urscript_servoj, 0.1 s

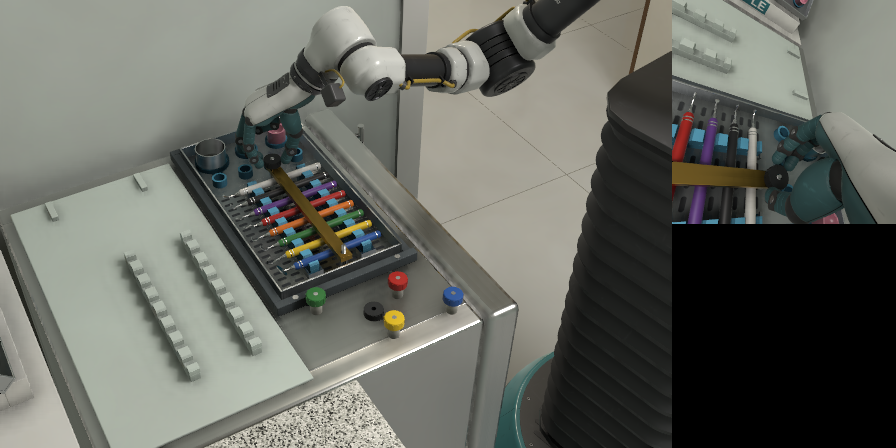R joints 18 32 100 9 -83 36, 506 -459 53, 2 -3 -100, 82 -57 4, 25, tips 15 26 124, 24 66 126, 6 67 126, -10 41 58, -22 41 53. Torso joints 344. Base. Camera 1115 472 901, -46 -59 -67, -78 63 -1
servoj([0.3103, 0.5615, 1.7416, 0.1583, -1.4509, 0.6358])
rq_move(189)
set_thumb([0.015, 0.026, 0.124])
set_index([0.024, 0.066, 0.126])
set_middle([0.006, 0.067, 0.126])
set_ring([-0.010, 0.041, 0.058])
set_little([-0.022, 0.041, 0.053])
set_torso([0.344])
set_base([0.000, 0.000, 0.0000])

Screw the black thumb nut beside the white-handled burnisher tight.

servoj([0.2338, 0.7663, 1.7625, 0.6009, -1.2559, 0.3014])
set_thumb([0.015, 0.027, 0.124])
set_ring([-0.010, 0.040, 0.059])
set_little([-0.021, 0.040, 0.056])
set_base([0.000, 0.000, 0.0001])
